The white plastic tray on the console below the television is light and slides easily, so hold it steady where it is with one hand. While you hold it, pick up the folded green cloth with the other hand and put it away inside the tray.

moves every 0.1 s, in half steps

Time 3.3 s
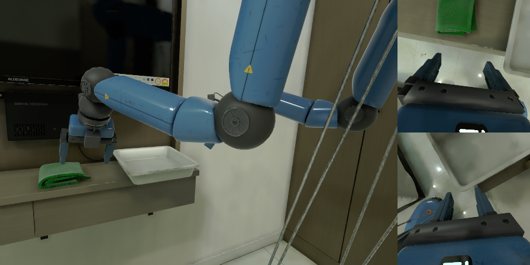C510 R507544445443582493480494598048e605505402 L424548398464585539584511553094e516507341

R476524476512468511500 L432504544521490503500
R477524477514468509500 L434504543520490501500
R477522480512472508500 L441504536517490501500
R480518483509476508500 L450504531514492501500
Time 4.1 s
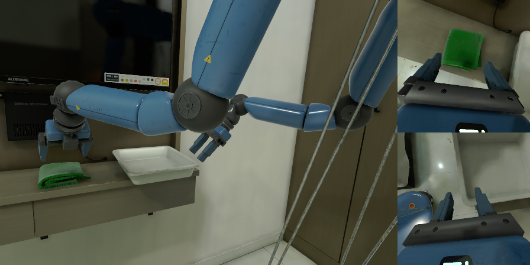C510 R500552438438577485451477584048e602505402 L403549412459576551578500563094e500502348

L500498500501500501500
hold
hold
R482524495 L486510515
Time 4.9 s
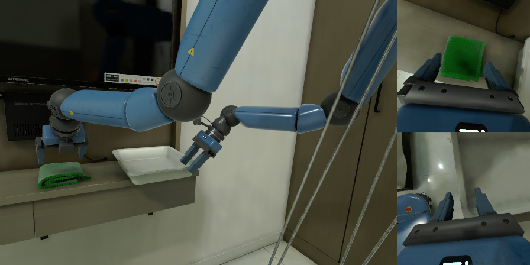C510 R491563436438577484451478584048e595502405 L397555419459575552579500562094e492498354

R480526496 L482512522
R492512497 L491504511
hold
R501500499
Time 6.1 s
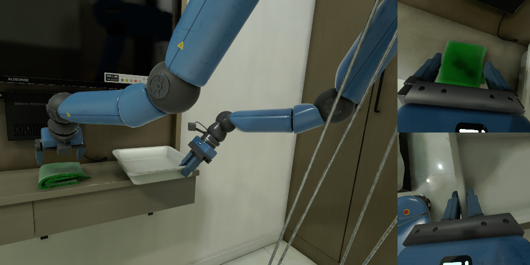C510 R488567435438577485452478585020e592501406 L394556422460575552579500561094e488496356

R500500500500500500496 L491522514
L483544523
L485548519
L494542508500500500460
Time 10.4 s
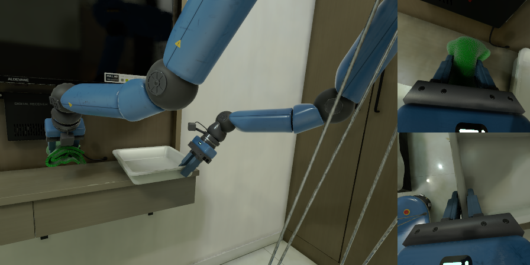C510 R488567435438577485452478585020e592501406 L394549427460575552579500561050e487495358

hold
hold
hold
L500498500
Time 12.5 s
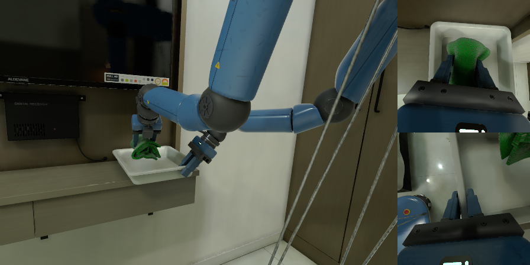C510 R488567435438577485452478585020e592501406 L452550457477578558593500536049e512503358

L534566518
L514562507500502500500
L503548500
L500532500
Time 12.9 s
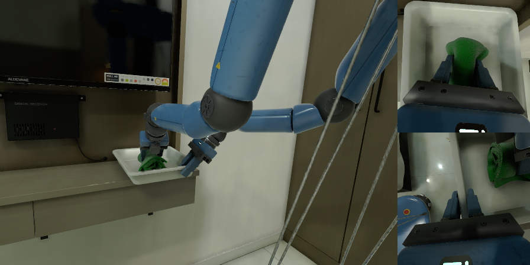C510 R488567435438577485452478585020e592501406 L457563459478578559594500534049e513503359

L500516500
hold
hold
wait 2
L500502500500500500540
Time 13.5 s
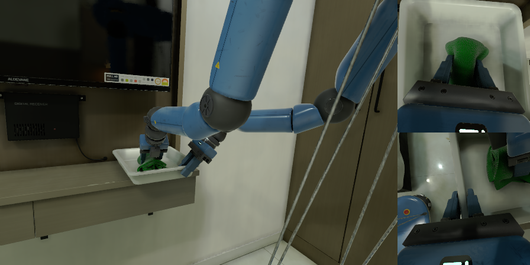C510 R488567435438577485452478585020e592501406 L457566459478578559594500534049e512503359

L500502500500500500540
L500500500500500500540
L500500500500502500540
L500500500500502500528
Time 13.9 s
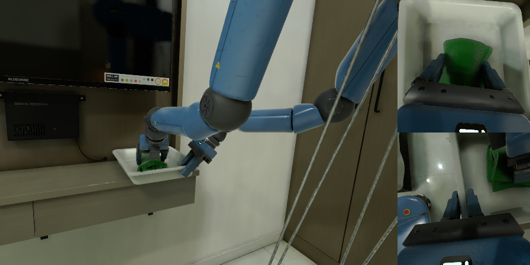C510 R488567435438577485452478585020e592501406 L457566459479578559594500534080e512503359

hold
hold
hold
hold
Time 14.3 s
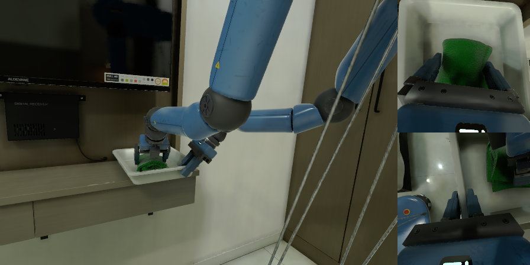C510 R488567435438577485452478585020e592501406 L457566459479578559594500534094e512503359

L500488497
L502468493
L504450483
R500500500500500500535 L503436473
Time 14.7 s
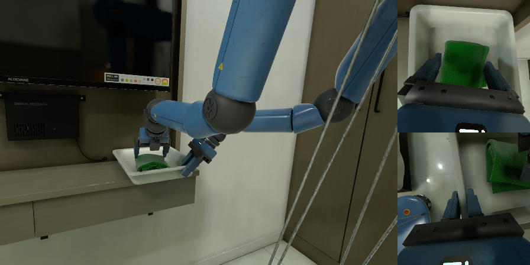C510 R488567435438577485452478585020e592501406 L457559458479578559594500534094e514504357

L502434460
L502440451
L501448441
L501454435
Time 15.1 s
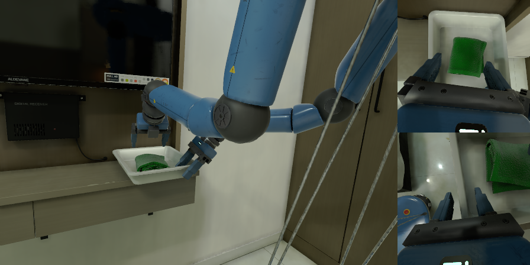C510 R488567435438577485452478585055e592501406 L458545445479578559594500534094e518506349

L499460439
L500468446
L500476457
L499482469
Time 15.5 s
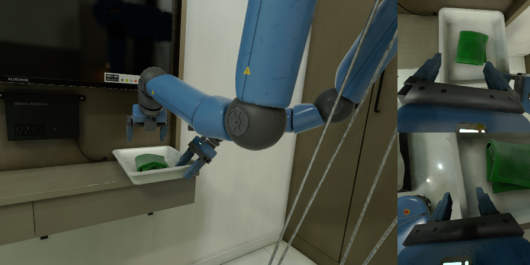C510 R488567435438577485452478585055e592501406 L458538434479578559594500534094e523507342

R507490502 L500488482
R521474506
R535456506
R545444506
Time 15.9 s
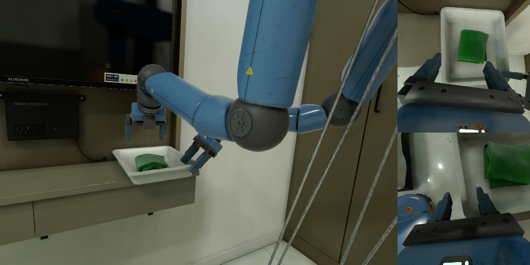C510 R494560436438577485452478585055e597503404 L458537433479578559594500534094e523507341

R549440502
R550438496
R544444493
R535456491
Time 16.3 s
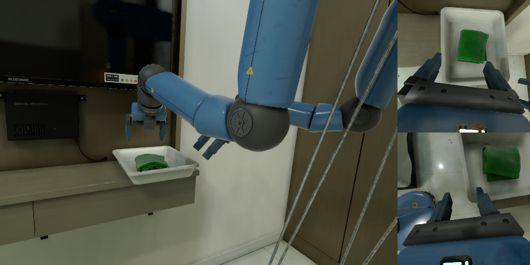C510 R504547435438577485452478585055e606506400 L458537433479578559594500534094e523507341

R523474493
R510490496
hold
hold
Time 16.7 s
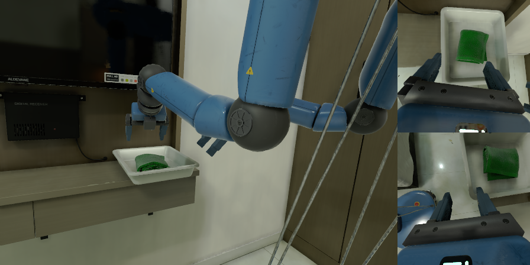C510 R506545435438577485452478585055e608506398 L458537433479578559594500534094e523507341

hold
hold
hold
hold
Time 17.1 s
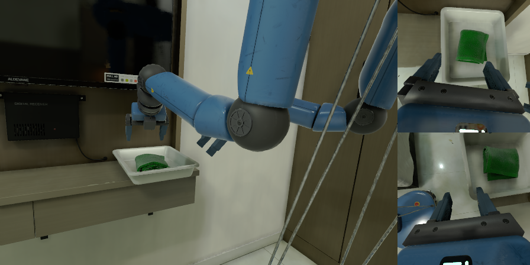C510 R506545435438577485452478585055e608506398 L458537433479578559594500534094e523507341

hold
hold
hold
hold
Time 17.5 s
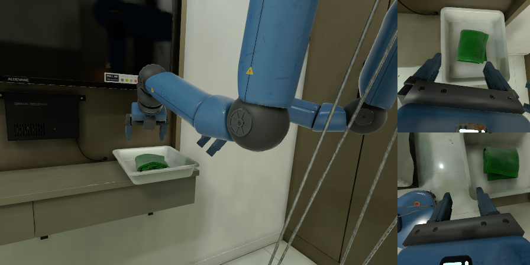C510 R506545435438577485452478585055e608506398 L458537433479578559594500534094e523507341

done
